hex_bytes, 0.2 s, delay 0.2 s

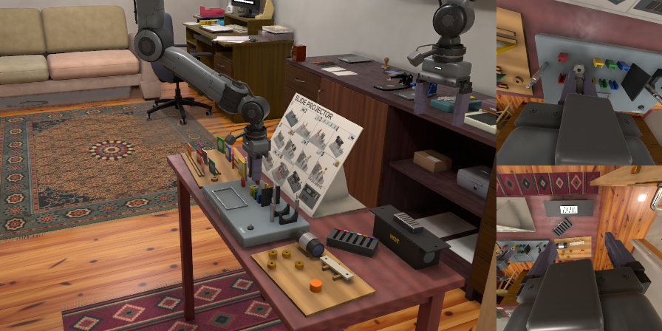R 435 332 1096, 0 100 0, 54 0 -84, 94. L 25 631 1422, 0 100 0, 35 0 -94, 16. Base. Camera 718, 0 39 92, 100 -1 0

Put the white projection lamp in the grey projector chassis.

80080080080080080000080680386C8078C3800FF7800800800
